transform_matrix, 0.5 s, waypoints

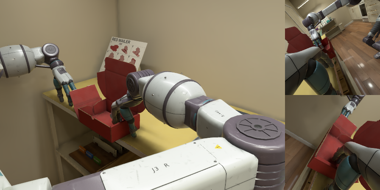R 687 115 875, 9 -5 -99, 11 99 -4, 87, tips 21 4 154, 30 112 154, 6 111 155. L 636 479 898, 0 -14 -99, -2 99 -14, 87, tips 21 -2 154, 30 -103 155, 6 -115 154. Base. Camera 141 -510 1377, 66 64 -40, 70 -72 0
right matrix: -0.989 0.115 0.094 0.687 0.110 0.992 -0.053 0.115 -0.100 -0.042 -0.994 0.875; gripper: 0.087; thumb: 0.021 0.004 0.154; index: 0.030 0.112 0.154; middle: 0.006 0.111 0.155
left matrix: -1.000 -0.020 0.005 0.636 -0.020 0.989 -0.145 0.479 -0.002 -0.145 -0.989 0.898; gripper: 0.087; thumb: 0.021 -0.002 0.154; index: 0.030 -0.103 0.155; middle: 0.006 -0.115 0.154
base: 0.000 0.000 0.000

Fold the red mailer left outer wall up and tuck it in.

right matrix: -0.989 0.115 0.095 0.687 0.106 0.990 -0.096 0.115 -0.105 -0.084 -0.991 0.864; gripper: 0.091; index: 0.031 0.120 0.154; middle: 0.006 0.111 0.154
left matrix: -1.000 -0.019 0.003 0.645 -0.019 0.963 -0.268 0.483 0.002 -0.268 -0.963 0.904; gripper: 0.055; thumb: 0.022 -0.019 0.154; index: 0.030 -0.089 0.155; middle: 0.006 -0.094 0.154
